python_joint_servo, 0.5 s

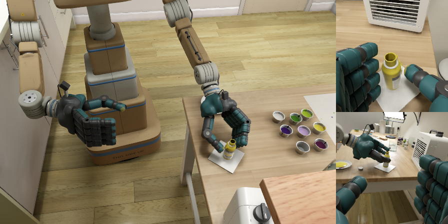R joints 21 9 65 97 -62 -11, 625 -36 170, 43 90 -8, 90 -42 13, 89, tips 0 -59 181, 43 56 183, 14 56 183, -14 56 183, -43 56 183. L joints 23 14 61 12 -19 90, 760 330 72, 90 2 -44, 0 -100 -3, 44, tips 0 36 180, 43 -34 183, 14 -34 183, -14 -34 183, -43 -34 183. Torso joints 574. Camera 1164 -28 818, -61 20 -76, 29 96 2
right.servo_j([0.369, 0.150, 1.143, 1.689, -1.080, -0.190])
right.gripper.move(0.089)
right.move_thumb(0.000, -0.059, 0.181)
right.move_index(0.043, 0.056, 0.183)
right.move_middle(0.014, 0.056, 0.183)
right.move_ring(-0.014, 0.056, 0.183)
right.move_little(-0.043, 0.056, 0.183)
left.servo_j([0.405, 0.245, 1.056, 0.218, -0.333, 1.574])
left.gripper.move(0.044)
left.move_thumb(0.000, 0.036, 0.180)
left.move_index(0.043, -0.034, 0.183)
left.move_middle(0.014, -0.034, 0.183)
left.move_ring(-0.014, -0.034, 0.183)
left.move_little(-0.043, -0.034, 0.183)
torso.move(0.574)

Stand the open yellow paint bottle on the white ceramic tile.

right.servo_j([0.368, 0.150, 1.145, 1.689, -1.080, -0.189])
right.gripper.move(0.090)
right.move_thumb(0.000, -0.060, 0.180)
left.servo_j([0.298, 0.252, 1.296, 0.178, -0.464, 1.621])
left.gripper.move(0.058)
left.move_thumb(0.000, 0.044, 0.181)
left.move_index(0.043, -0.040, 0.183)
left.move_middle(0.014, -0.040, 0.183)
left.move_ring(-0.014, -0.040, 0.183)
left.move_little(-0.043, -0.040, 0.183)
